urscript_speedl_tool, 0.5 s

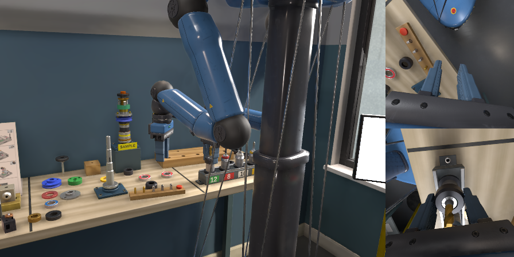R 87 445 1269, -1 100 0, -56 0 83, 49. L -99 345 1007, -1 100 0, -27 -1 -96, 30. Base. Camera 548, 0 24 97, 100 -2 0

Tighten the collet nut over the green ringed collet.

speedl(in_tool([0.000, 0.000, 0.001, 0.00, -0.01, 1.21]), a=5) # right
rq_move(82) # right
speedl(in_tool([0.000, 0.000, 0.000, 0.00, 0.00, 0.00]), a=5) # left
rq_move(173) # left
set_base([0.000, 0.000, 0.000])
